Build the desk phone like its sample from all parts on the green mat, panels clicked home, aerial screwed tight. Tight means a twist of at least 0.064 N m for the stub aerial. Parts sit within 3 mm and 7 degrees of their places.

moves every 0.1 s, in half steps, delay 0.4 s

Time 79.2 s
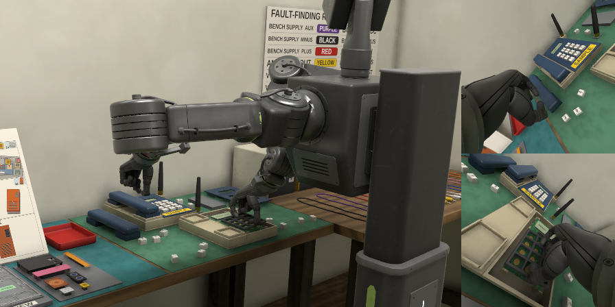C512 R516627624493600493432500573026t513512591i514565591m506538553r491536547l482535543e543537667 L453606601500600501555501417005t515473590i515448592m505463563r491466556l482467551e466548507

R502512500
R502510500
hold
R504506499
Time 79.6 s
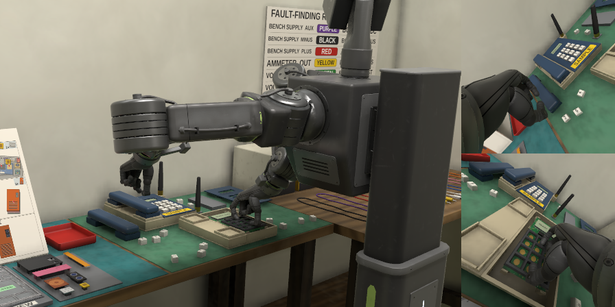C512 R516629624487598486432501573026t513512591i514565591m506538553r491536547l482535543e547542673 L453606601500600501555501417005t515473590i515448592m505463563r491466556l482467551e466548507

R502498500
hold
hold
hold
hold
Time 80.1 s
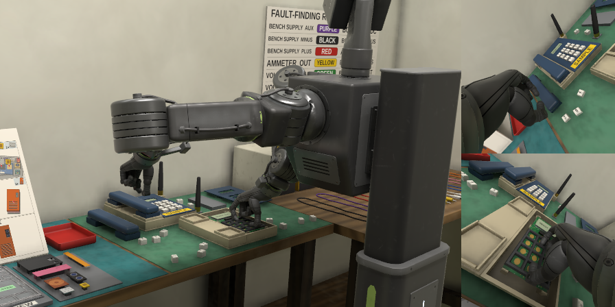C512 R516630624487598486432501573026t513513590i514566591m506538553r491536547l482535543e547544674 L453606601500600501555501417005t515473590i515448592m505463563r491466556l482467551e466547507

hold
R504500499t500503500i500497500
Rt500500499i500499500
Rt499499500i500501500
Rt499498500i500502500
Rt500497501i500503500
Rt499497501
hold
Rt499497500
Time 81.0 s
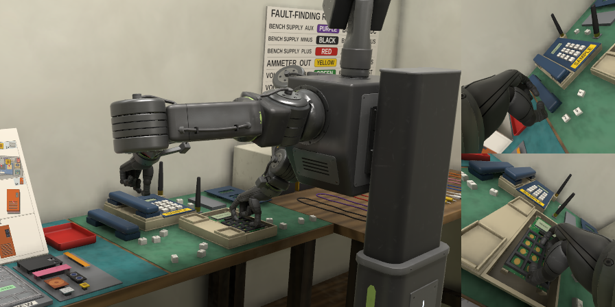C512 R516629624487598486432501573027t513512591i514566591m506538553r491536547l482535543e547544674 L453606601500600501555501417005t515473590i515448592m505463563r491466556l482467551e466547507

R502492498t499496500
R502476498
R502458500t500497500e506466501
R502440500t501500500m500499504r500499503l500500502e511448506
R504438501t501501500m500498506l500499503e512444502
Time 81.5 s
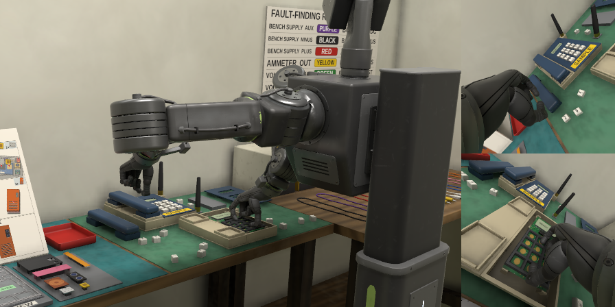C512 R516629624487598486432501573029t512511591i514569591m506538553r491536547l482535543e547544674 L453606601500600501555501417005t515473590i515448592m505463563r491466556l482467551e466547507

R502444498i499500500m500499506r501498504l501498505
R504462499t500501500m500500505r500499505l500499503
R502478500l500500502
Rm500500502l500500501
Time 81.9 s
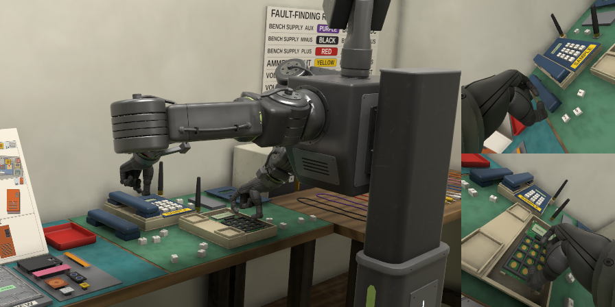C512 R516623624487598486432501573032t512508591i514569591m506537555r491535549l482535544e548539674 L453606601500600501555501417005t515473590i515448592m505463563r491466556l482467551e466547507

Rr500500502l500500501
Rm500500501
Rl500500501
hold
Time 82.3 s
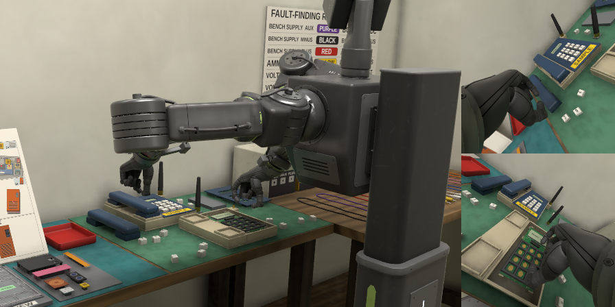C512 R516616624487598486432501573030t513510591i513569591m506537561r491534554l482534548e550533675 L453606601500600501555501417005t515473590i515448592m505463563r491466556l482467551e466547507

Rl501500501
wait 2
Ri500501502
Rt501497506i499505508l500499500
Rt502490511i499512512
Rt499484511i500515510
Rt500484506i501511504
Rt501490502i501506500
Rt500496500
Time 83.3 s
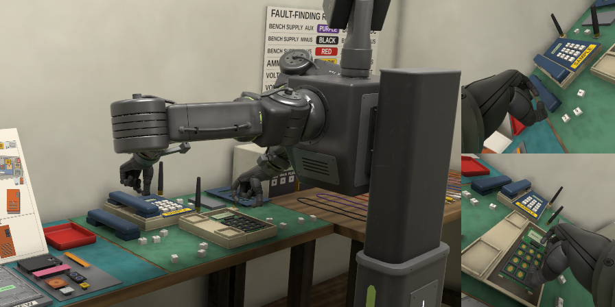C512 R516616624487598486432501573032t513509593i512571595m506537562r492534556l482533550e550533675 L453606601500600501555501417005t515473590i515448592m505463563r491466556l482467551e466547507

hold
hold
hold
R504480509500496500500t499506501i500494501
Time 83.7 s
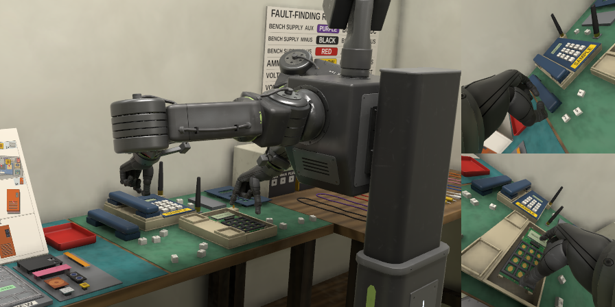C512 R516616624487598486432501573058t514491604i512586605m506537562r492534556l482533550e550533675 L453606601500600501555501417005t515473590i515448592m505463563r491466556l482467551e466547507

R505462525502490500500t499512501i500489501
R508462567506472501500t500512501i500488501e578442551
R512476608510454500500i500492499e619438571
R513490641514438501500t500504499i500491499e662460591
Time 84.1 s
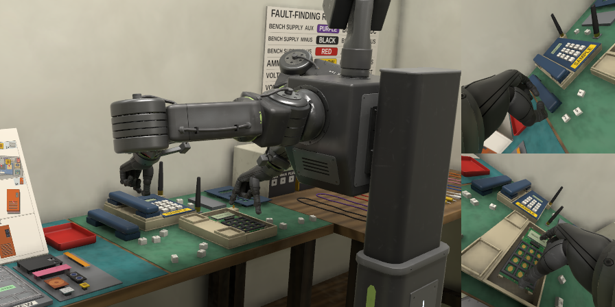C512 R516616624487598486432501573060t513490603i512588604m506537562r492534556l482533550e550533675 L453606601500600501555501417005t515473590i515448592m505463563r491466556l482467551e466547507

R510496654514430499500t500504499i500490500e690496594
R488500654514428499500t500509499i500495500e675520577
R458500647514426499500t500510500i500495500e620522545
R417502621514426499500t500509500i500496500e529504509
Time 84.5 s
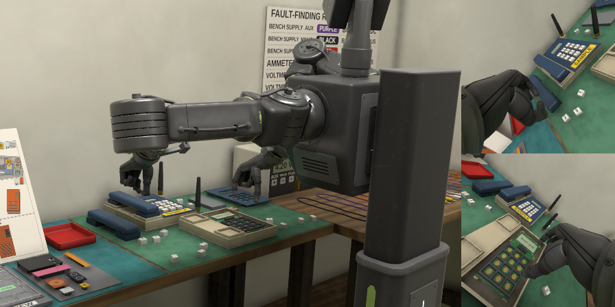C512 R517611636489599488420499560039t513503606i512574605m506537562r492534556l482533550e560525682 L453606601500600501555501417005t515473590i515448592m505463563r491466556l482467551e466547507

R388500589513426498500t500501500i501493500r500500499e444476475
R390498555508442499500t500499500i500498500r500500499e404460456
R411494528506458501500t500501500i500499500r500501500e397450442
R434492516506472503500t500503500i500502500r500500501e416464448
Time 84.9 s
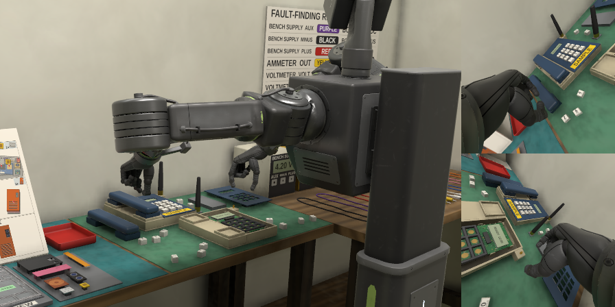C512 R514612661495600492403497523026t513512605i512565605m506537562r492534556l482533550e587526695 L453606601500600501555501417005t515473590i515448592m505463563r491466556l482467551e466547507

R447494513506478503500e447500476
R449496511506480503500i500501500e482548511
R453498510504478501500e500580531
R453506510504476499500
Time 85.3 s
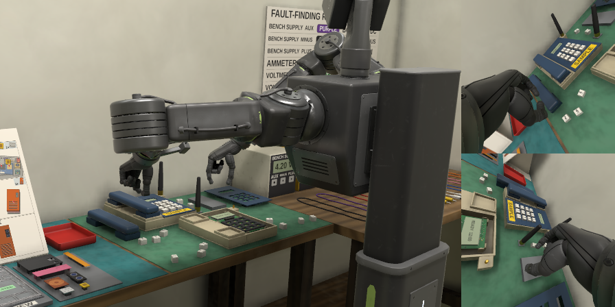C512 R497612670499600495400498490023t513514605i513561605m506537562r492534555l482532550e577520689 L453606601500600501555501417005t515473590i515448592m505463563r491466556l482467551e466547507

R443532514504474499500
R436558515504474499500
R453574510502480500500
R477570504
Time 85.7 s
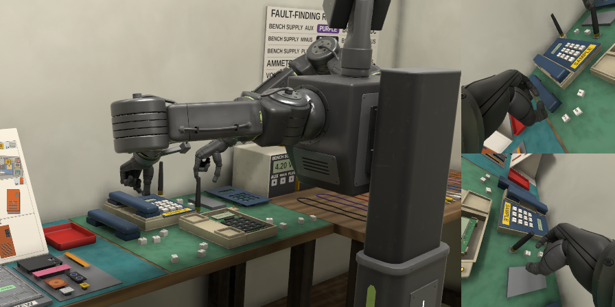C512 R489612672499600498402498478021t513516605i513563605m506537562r492533556l482532550e572524688 L453606601500600501555501417005t515473590i515448592m505463563r491466556l482467551e466547507

R496548501
hold
R502506498
hold
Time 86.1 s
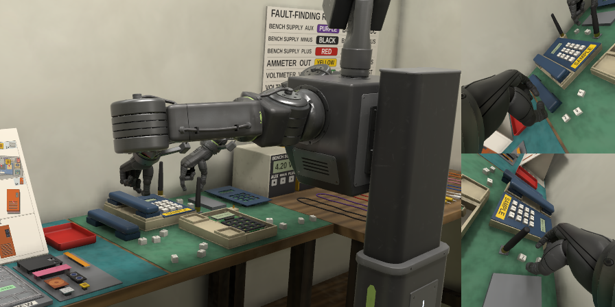C512 R479621674500600499406500465021t513516605i513563605m506537562r492533556l482532550e568543690 L453606601500600501555501417005t515473590i515448592m505463563r491466556l482467551e466547507

hold
hold
hold
hold
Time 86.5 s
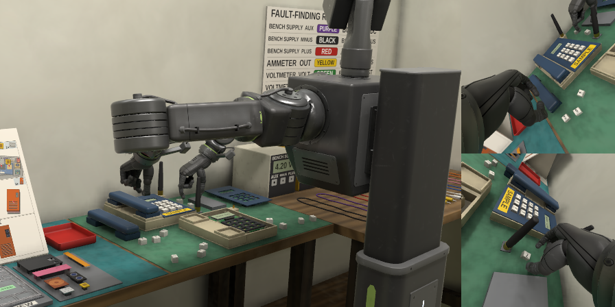C512 R479625674500600500407499464021t513516605i513563605m506537562r492533556l482532550e567548690 L453606601500600501555501417005t515473590i515448592m505463563r491466556l482467551e466547507

hold
hold
R504498501
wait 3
R503502494500488500500t500504500i500497500
R503508492500476500500t500505500i500495500
R504516491500472498500t500505500i500495500
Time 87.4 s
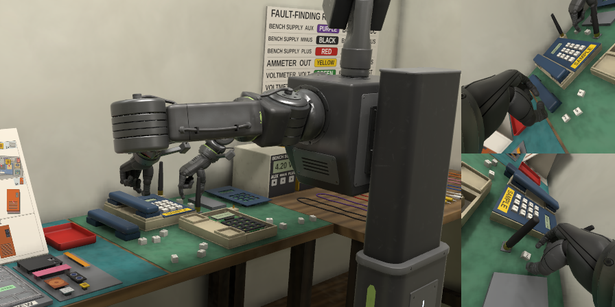C512 R479625674500600500407499464021t513516605i513563605m506537562r492533556l482532550e567548690 L453606601500600501555501417005t515473590i515448592m505463563r491466556l482467551e466547507

R503520492500478500500t500503499i500498499r500500499e495530493
R503524496t500507499i500494499m500500498r500500498l500501499e493522493
R502522498t500504500i500496500m499500500r500500499l500501500e493520495
R502516498m500500501l500500501
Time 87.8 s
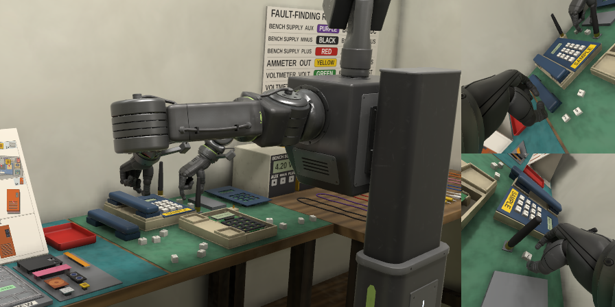C512 R479626674500600500410500457016t513519605i513559605m506537562r492533556l482532550e567550690 L453606601500600501555501417005t515473590i515448592m505463563r491466556l482467551e466547507

R502508498t500503500i500497500r500500501
Rt500504500i500496500
Rt499504500i500496500
Rt499504500i500496500
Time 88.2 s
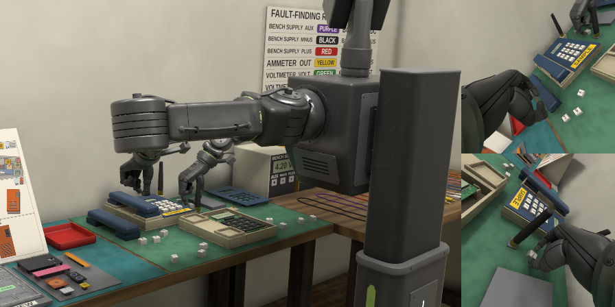C512 R479630673500600500413500451008t513525604i513554605m505536561r492534555l482533549e566555689 L453606601500600501555501417005t515473590i515448592m505463563r491466556l482467551e466547507

R502494500t500502499i500499499
R502478500t501506498i501495498m500500498r500501498l501500498
R502456500m500500497r500500497
R504422499i501494499l501500498
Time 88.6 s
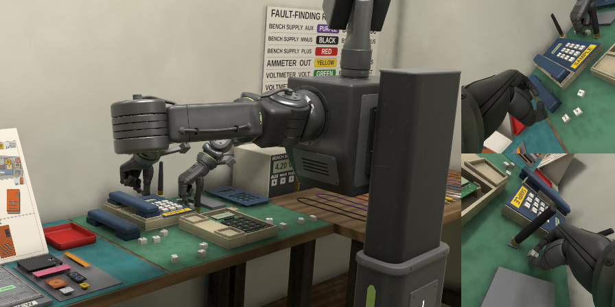C512 R479631673500600500413500451003t513528605i513551605m506537563r492533556l482533550e566556689 L453606601500600501555501417005t515473590i515448592m505463563r491466556l482467551e466548507

R504392499m500500497r500500498l500500498e513432508
R505368495r500500498l500500498e515414507
R508362489500496498500m500500497r500500498l500500498
R522388468500476498500
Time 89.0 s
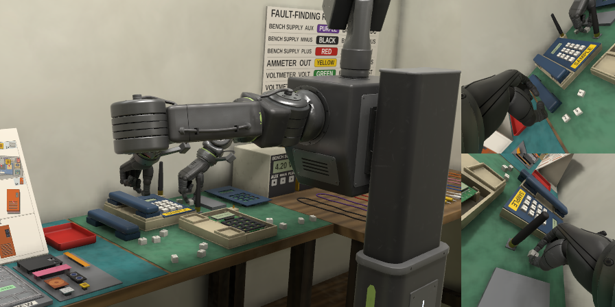C512 R479627673500600500413500451002t513529604i513551605m506537560r492534553l482533549e566554689 L453606601500600501555501417005t515473590i515448592m505463563r491466556l482467551e466548507

R537422446500454498500
R548460428498434500500
R552482418498422500500e498518502
R555494415498416500500m500500499r500501499l500501499
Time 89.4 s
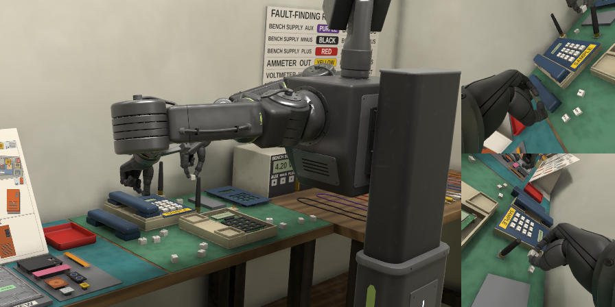C512 R479606672500600500413500450002t513529604i513550605m506537557r492533551l482533546e569542691 L453606601500600501555501417005t515473590i515448592m505463563r491466556l482467551e466548507

R555498413498416500500
R557500413498416500500
R557500413498416498500e466516484
R557500413498414498500
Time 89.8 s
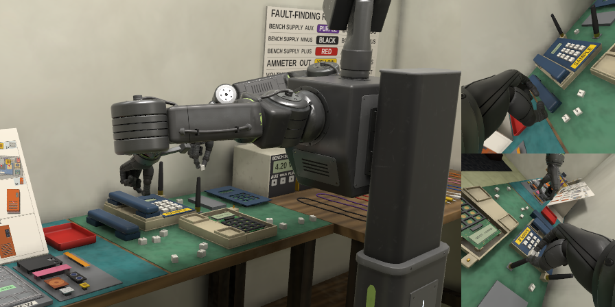C512 R487599661500600501436500423002t513529604i513550605m506537557r492533551l482533546e571540692 L453606601500600501555501417005t515473590i515448592m505463563r491466556l482467551e466548507

R555500413498414498500
R555500413498414500500e453506471
R555500413498416500500e451488467
R555500411500416500500e445482459
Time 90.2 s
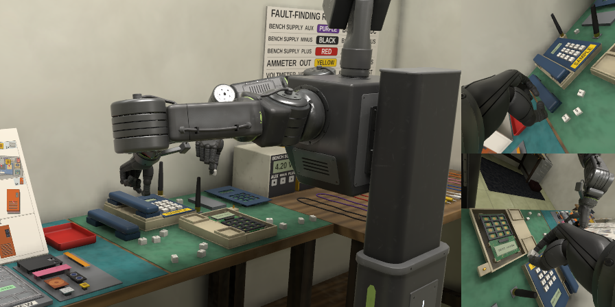C512 R496599647500600501479501402002t513529604i513550605m506537556r492534550l482534545e569543691 L453606601500600501555501417005t515473590i515448592m505463563r491466556l482467551e466547507

R555502413500418500500e442472453
R551514422500426498500e446482453
R543528435498440498500e450488454
R531546455498462498500e460494462
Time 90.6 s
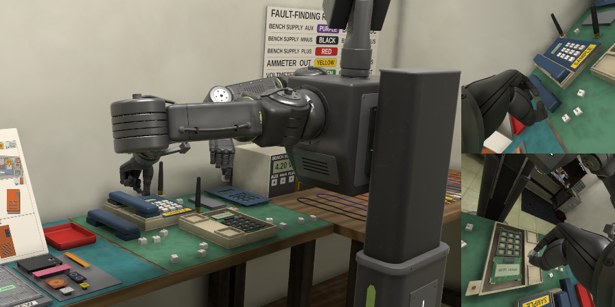C512 R504599633500600500526500404002t513529604i513550605m506537556r492534550l482534545e562543687 L453606601500600501555501417005t515473590i515448592m505463563r491466556l482467551e466547507

R519558473e476508477
R512564488e484522487
R507566497
R504566501
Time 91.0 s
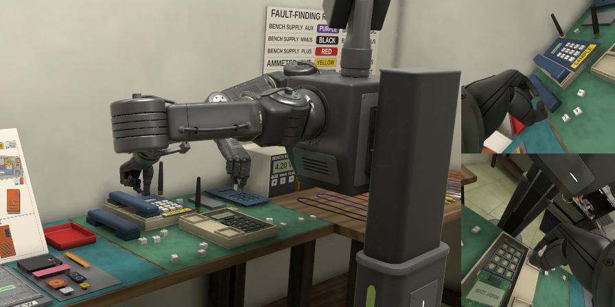C512 R512602620500600500562500422002t513529604i513550605m506537556r492534550l482534545e553539679 L453606601500600501555501417005t515473590i515448592m505463563r491466556l482467551e466547507

R502566500
R502558498
R504548499e493526493
R502530500
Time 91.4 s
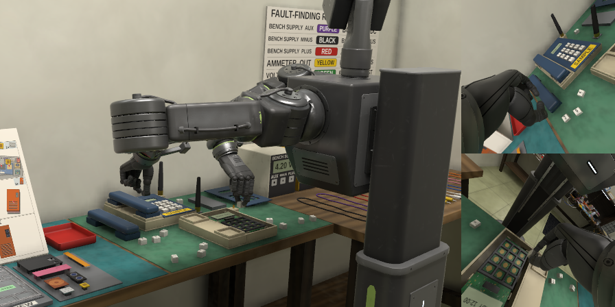C512 R513612618501600500566499425002t513529604i513550605m506537556r492534550l482534545e550542676 L453606601500600501555501417005t515473590i515448592m505463563r491466556l482467551e466547507

R504514501
Rt502505499r500501499
hold
hold
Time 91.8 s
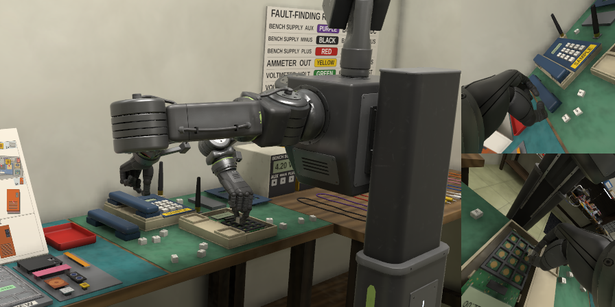C512 R513622618501600500566499425002t513529604i513550605m506537556r492534550l482534545e548548675 L453606601500600501555501417005t515473590i515448592m505463563r491466556l482467551e466547507

hold
hold
hold
hold
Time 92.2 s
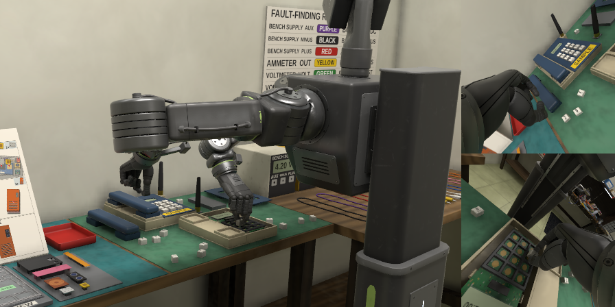C512 R514623618501600500566500425002t514528604i513550605m506537556r492535549l482534545e548549675 L453606601500600501555501417005t515473590i515448592m505463563r491466556l482467551e466547507

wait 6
Rt499505498
hold
hold
Lt500500501i500499502
Lt500505507i498492509
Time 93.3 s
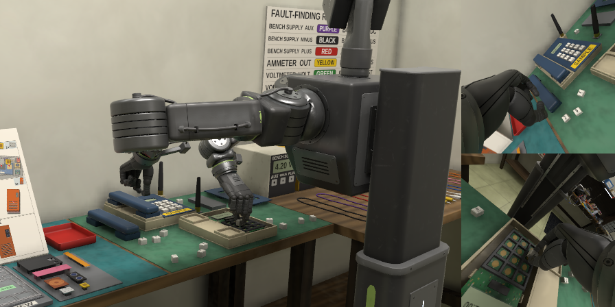C512 R514623618501600500566500425002t514528604i513550605m506537556r492535549l482534545e548549675 L453606601500600501555501417005t515473590i515448592m505463563r491466556l482467551e466547507

Lt500517514i497478514
Lt499530512i498470509
Lt500529506i500475502
Lt498520500i501485498
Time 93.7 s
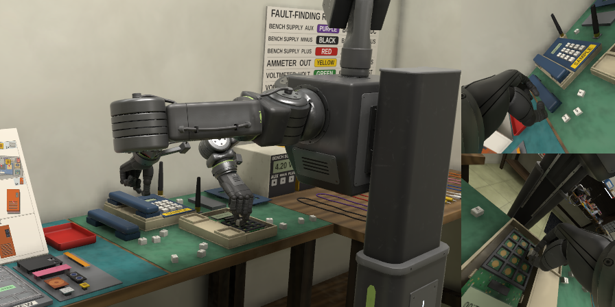C512 R514623618501600500566500425002t513528604i513550605m506537556r492535549l482534545e548549675 L453606601500600501555501417006t515474591i515447593m505463563r491466556l482467551e466547507

Li501494499
Lt499504499
hold
hold
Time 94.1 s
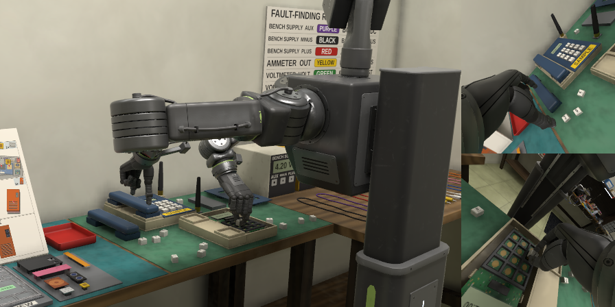C512 R514623618501600500566500425002t513528604i513550605m506537556r492535549l482534545e548549675 L453606601500600501555501417053t514505605i512414605m505463563r491466556l482467551e466547507

R500500502 L505504497500524500500t500494501i500505501
R499502504502500502500 L505510495500548500500t500488501i500511501
R500506502 L503518494500570500500t500487501i500511501
R502510500t501504499i501496498 L503522494500580500500i500512500
Rt500501500i500499500 L503524494500584500500t500495499i500513500
Rt500499500i500501500 L503526494502586500500t500496498i500513500
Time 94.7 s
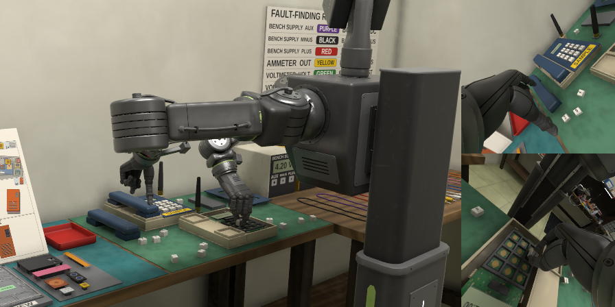C512 R513623618501600500566500425002t513528604i513550605m506537556r492535549l482534545e548549675 L453606601500600501553500415060t513510603i513413604m505463563r491466556l482467551e466547507

Rt500499500i500501500 L503526494502586500500t500491499i500505500
Rt500498500i500502500 L503526494502586500500t500489500i500504500
Rt500498500 L505526493502588500500t500498500i500504500m500500499r500500499l500500499
R502494500i499502500 L505528493500586500500t500495500i500510499m500500497r500500497l500500498
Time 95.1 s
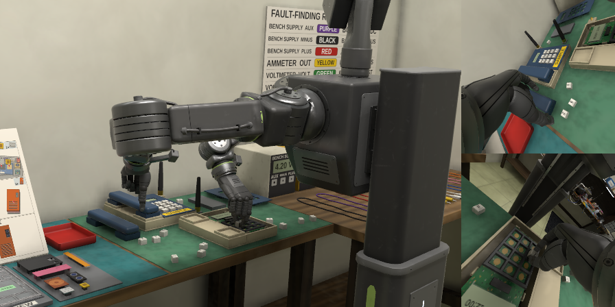C512 R513625618500600501566501425003t513528604i514551605m506537556r492535549l482534545e548550675 L453610600500600500514500401038t513496605i513429605m505463563r491466556l482467551e467548506

R505474505m500499503r500499502l500499502 L505530495500582500500t500498500i500501500m500500499r500501500l501500500e469498559
R508452512500506500500t500499500r500499504 L505534497500572500500t500497500i500501500m500500501r500500501e471500560
R520444532500528500500i500501500m500499503l501499502 L505542497500550500500t500498500i500496500l500500501e474500550
R533448553500554500500r500500503l501499502 L505546497e485508536
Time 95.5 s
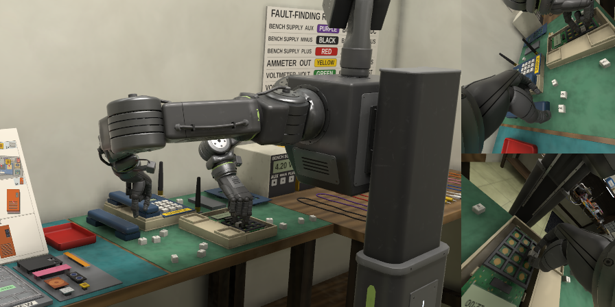C512 R513625618500600501566501425006t513526604i513553605m506537556r492535549l482534545e548550675 L453615599500600500466500406025t513487604i513437605m505463563r491466556l482467550e463548511

R542460571498576500500m500500502l500500501 L504536499
R546466580498584500500r500500502l500500501e622458580 L504518501500502502500
R548472582498588500500m499500502l500500501e626460568
R546474582500588500500e630458557
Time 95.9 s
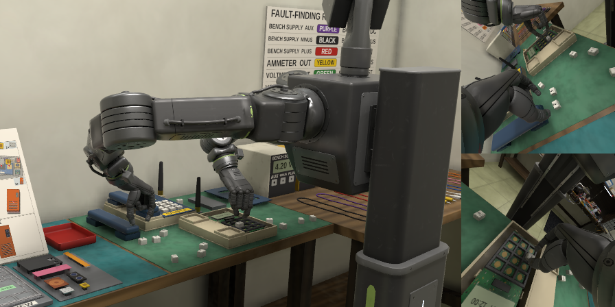C512 R514619620500600501563501422007t513525604i513554605m506536559r492534552l482533547e551546677 L454620598501600500430501428021t513485604i513440605m505463562r491466556l482467550e459548520

R546474582500588500500m500501501l500500501e632462545
R548474582498586500500m500501501e634462533
R548474582498586502500e638470524
R548474582498586500500e641484516
